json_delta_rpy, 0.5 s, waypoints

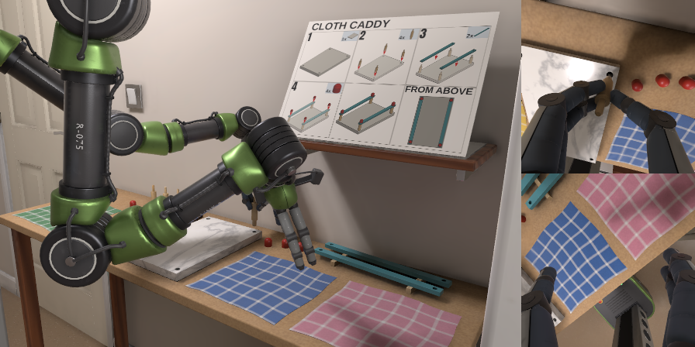R 359 -372 172, 34 -6 -94, -61 -77 -17, 126, tips 0 -75 146, 12 74 147, -12 74 147. L 649 -79 104, -4 12 -99, 8 -99 -12, 5, tips 0 9 144, 12 -12 146, -12 -14 146. Base. Camera -332 -792 501, 79 56 -24, 58 -81 1

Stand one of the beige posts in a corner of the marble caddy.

{"right": {"index": {"index_x": 0.0, "index_y": -0.1, "index_z": 0.0}}, "left": {"position": {"x": 1.0, "y": -0.1, "z": -11.7}, "rotation": {"roll": -0.1, "pitch": 0.0, "yaw": 0.0}, "grip": 0.00, "thumb": {"thumb_x": 0.0, "thumb_y": -20.6, "thumb_z": -10.6}, "index": {"index_x": 0.0, "index_y": 17.8, "index_z": -8.4}, "middle": {"middle_x": 0.0, "middle_y": 23.0, "middle_z": -12.0}}}
